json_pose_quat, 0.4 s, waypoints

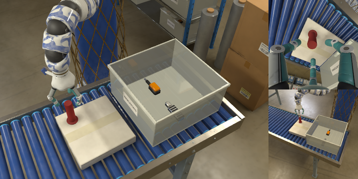R 664 -484 997, 1 0 -100, 0 100 0, 76, tips 0 -47 147, 39 23 147, -40 23 147. Camera 1404 -638 1818, -57 37 -73, 53 85 1
{"arm": {"position": [0.664, -0.484, 0.997], "rotation": [0.004, -0.001, 1.000, 0.000], "gripper": 0.076, "thumb": [0.000, -0.047, 0.147], "index": [0.039, 0.023, 0.147], "middle": [-0.040, 0.023, 0.147]}}

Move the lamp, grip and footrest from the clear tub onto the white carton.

{"arm": {"position": [0.669, -0.332, 1.037], "rotation": [0.001, 0.000, 1.000, 0.000], "gripper": 0.078, "index": [0.040, 0.024, 0.147], "middle": [-0.041, 0.023, 0.146]}}
